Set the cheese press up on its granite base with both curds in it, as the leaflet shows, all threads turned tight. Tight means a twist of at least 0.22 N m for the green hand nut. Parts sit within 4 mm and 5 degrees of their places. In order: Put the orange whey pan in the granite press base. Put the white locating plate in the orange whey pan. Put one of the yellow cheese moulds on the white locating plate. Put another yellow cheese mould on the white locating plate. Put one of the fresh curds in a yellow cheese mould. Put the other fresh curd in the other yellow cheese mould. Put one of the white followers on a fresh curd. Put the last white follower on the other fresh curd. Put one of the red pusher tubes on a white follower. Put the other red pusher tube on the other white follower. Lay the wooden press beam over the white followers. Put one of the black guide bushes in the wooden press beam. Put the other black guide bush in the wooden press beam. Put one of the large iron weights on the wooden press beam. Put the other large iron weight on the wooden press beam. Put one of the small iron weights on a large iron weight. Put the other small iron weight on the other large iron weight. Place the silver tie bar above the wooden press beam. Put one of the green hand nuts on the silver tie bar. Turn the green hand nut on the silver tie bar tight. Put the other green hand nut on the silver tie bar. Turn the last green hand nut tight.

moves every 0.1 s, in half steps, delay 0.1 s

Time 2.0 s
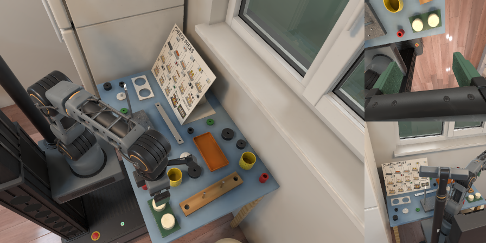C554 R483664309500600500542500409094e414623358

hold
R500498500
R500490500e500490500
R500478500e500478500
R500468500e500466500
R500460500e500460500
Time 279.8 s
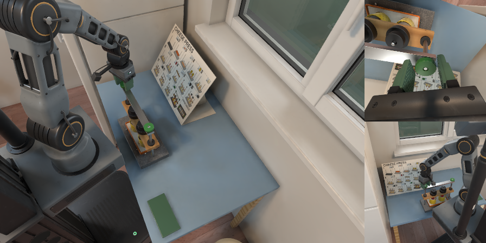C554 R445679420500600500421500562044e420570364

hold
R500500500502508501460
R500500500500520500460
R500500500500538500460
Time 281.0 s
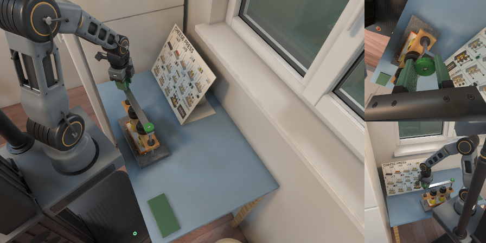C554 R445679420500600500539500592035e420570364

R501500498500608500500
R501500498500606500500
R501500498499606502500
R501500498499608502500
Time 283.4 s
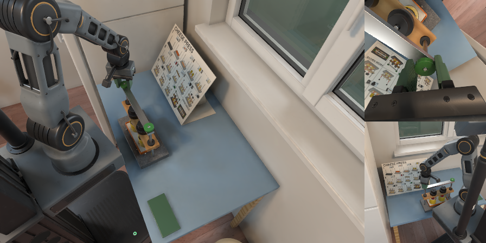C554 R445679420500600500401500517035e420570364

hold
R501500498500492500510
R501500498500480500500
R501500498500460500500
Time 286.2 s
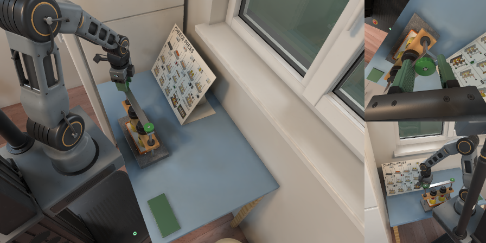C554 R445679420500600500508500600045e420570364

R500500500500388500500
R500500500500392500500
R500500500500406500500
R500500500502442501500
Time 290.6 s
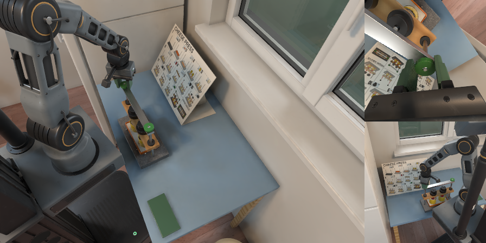C554 R445679420500600500402500518034e420570364

R501500498500492500511
R501500498500482500500
R501500498500460500500
R501500498500438500500
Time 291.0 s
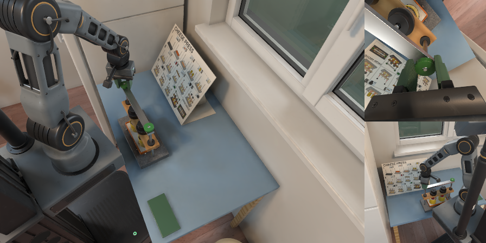C554 R445679420500600500400500503042e420570364

R502500501500414500500
R500500500500394500500
R500500500500386500500
R500500500500386500500
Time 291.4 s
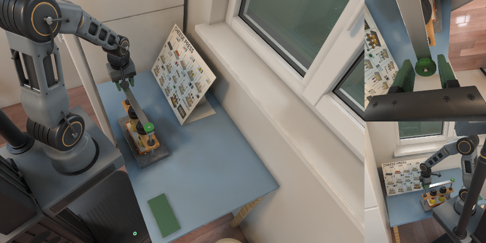C554 R445679420500600500417500444045e420570364

R500500500500386500500
R500500500500386500500
R500500500500384500500
R500500500500384500500
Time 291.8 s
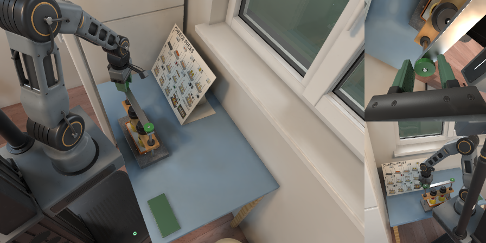C554 R445679420500600500497500400045e420570364

R500500500500384500500
R500500500500386500500
R500500500500386500500
R500500500500386500500
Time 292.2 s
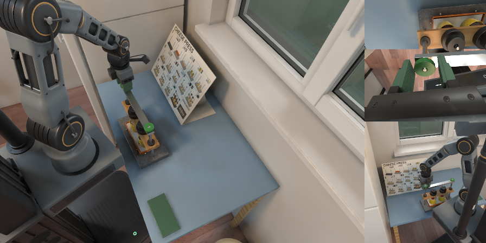C554 R445679420500600500565500424045e420570365

R500500500500384500500
R500500500500386500500
R500500500500386500500
R500500500500384500500
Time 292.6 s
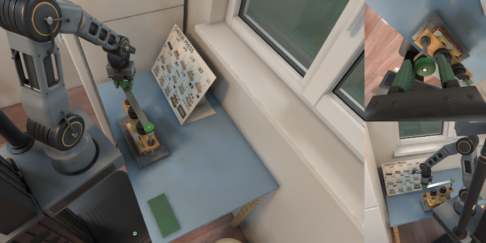C554 R445679420500600500600500499045e420570365

R500500500500384500500
R502500501500384500500
R502500501502386501500
R500500500502386501500
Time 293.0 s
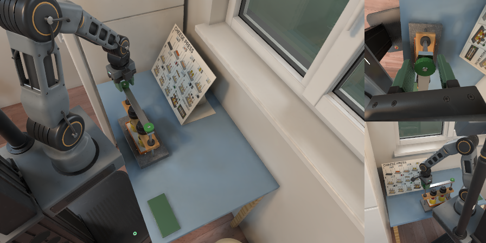C554 R445679420500600499566501575045e420570365

R500498500501384498500
R500498500501386498500
R500500500500386500500
R501500498500388500500
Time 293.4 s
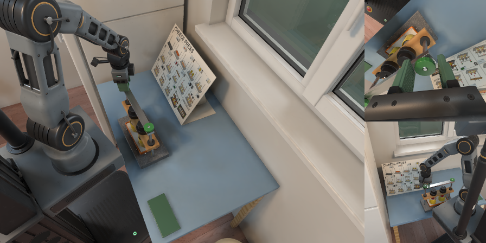C554 R445679420500600500477500597045e420570365

R500500500500392500500
R500500500500404500500
R500500500500442500500
R500500500500480500500
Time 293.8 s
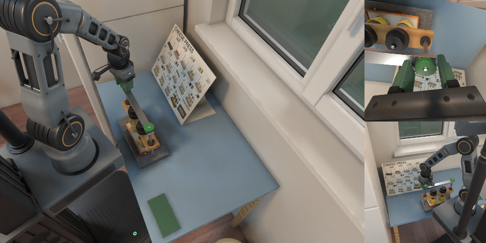C554 R445679420500600500424500565045e420570365

hold
hold
R500500500500508500460
R500500500500520500460
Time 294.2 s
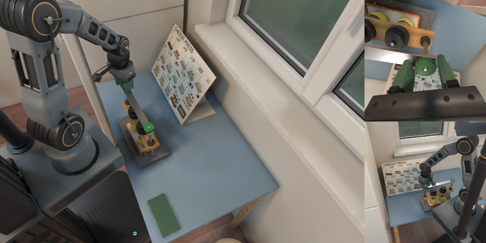C554 R445679420500600500422500563045e420570365

R500500500500538500460
R500500500500556500460
R501500498500580500500
R501500498500598500500
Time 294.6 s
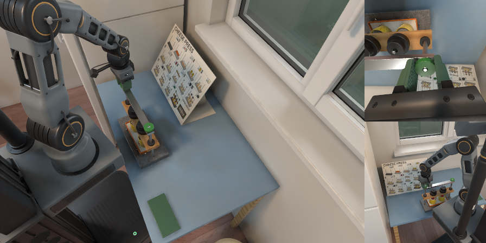C554 R445679420500600500455500589033e420570365

R501500498500606500500
R501500498500606500500
R501500498500606500500
R501500498500606500500
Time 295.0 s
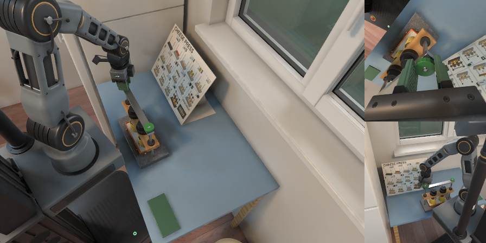C554 R445679420500600500521500598033e420570365

R501500498500606500500
R501500498500608500500
R501500498500608500500
R501500498500606500500
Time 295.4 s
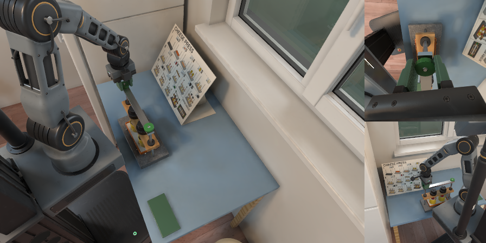C554 R445679420500600500584500554033e420570365

R501500498500606500500
R501500498500606500500
R501500498500608500500
R501500498500608500500
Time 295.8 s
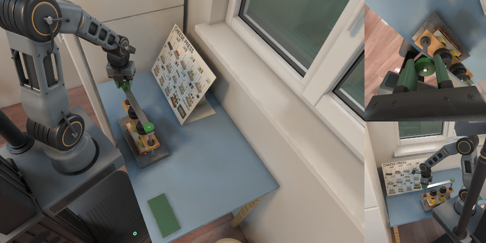C554 R445680420500600500598500478033e420570365

R501500498500606500500
R501500498500606500500
R501500498500606500500
R501500498500606500500
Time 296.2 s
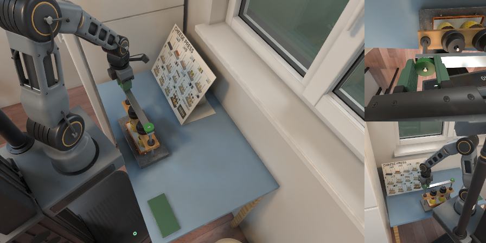C554 R445680420500600500544500410033e420570365

R501500498500606500500
R501500498500608500500
R501500498500608500500
R501500498500606500500
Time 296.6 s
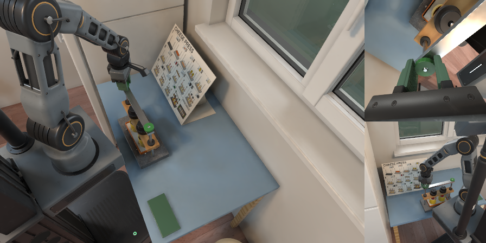C554 R445680420500600500477500403033e420570365

R501500498500606500500
R501500498500606500500
R501500498500608500500
R501500498500606500500
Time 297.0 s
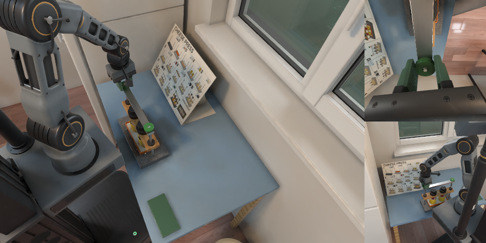C554 R445680420500600500415500448033e420570365

R501500498500600500500
R501500498500588500500
R501500498500556500500
hold
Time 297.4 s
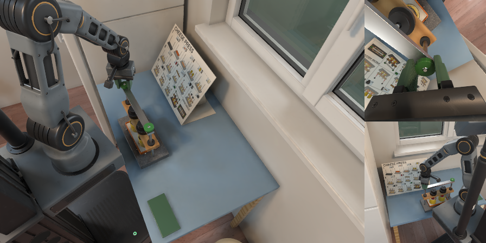C554 R445680420500600500401500516033e420570365

hold
hold
R501500498500492500511
R501500498500480500500
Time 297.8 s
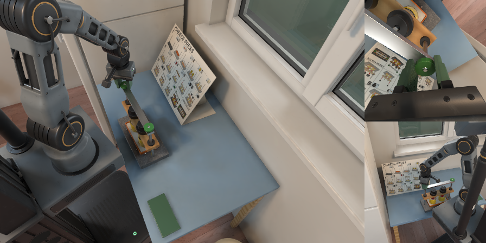C554 R445680420500600500401500516033e420570365

R501500498500460500500
R501500498500438500500
R501500498500412500500
R500500500500394500500
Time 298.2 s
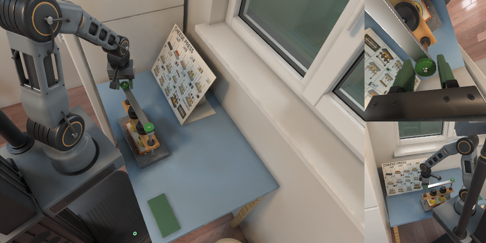C554 R445680420500600500402500482044e420570365

R500500500500386500500
R500500500500386500500
R500500500500386500500
R500500500500384500500
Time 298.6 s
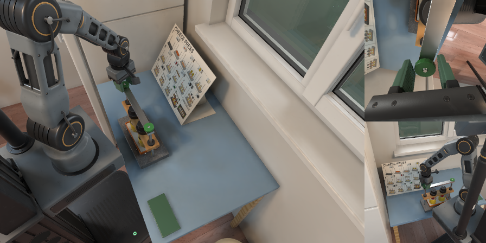C554 R445680420500600500448500415044e420570365

R500500500500384500500
R502500501500386500500
R502500501500388500500
R500500500500386500500
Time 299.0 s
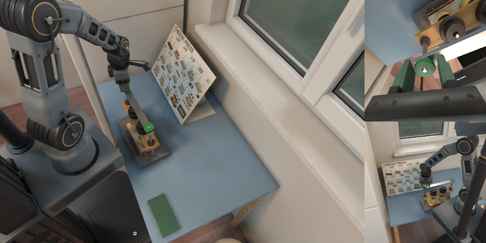C554 R445680420500600500530500404044e420570365

R500500500500386500500
R500500500500386500500
R500500500500384500500
R500500500500386500500
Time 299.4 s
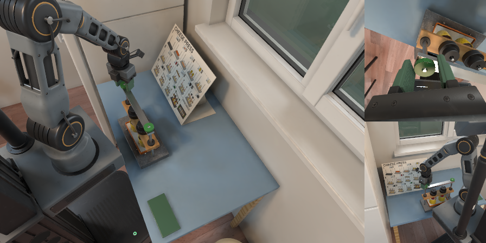C554 R445680420500600500595500469044e420570365

R500500500500386500500
R500500500500384500500
R500500500500384500500
R500500500500386500500
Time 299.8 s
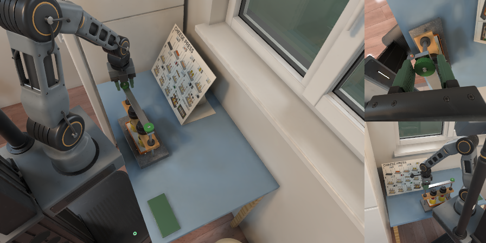C554 R445680420500600500591500542044e420570365

R500500500500386500500
R500500500500386500500
R500500500501386498500
R500500500501384498500
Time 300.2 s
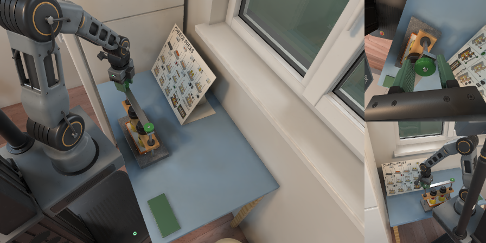C554 R445680420500600500518500598044e420570365

R500498500500386500500
R500498500500386500500
R500500500500394500500
R500500500500406500500
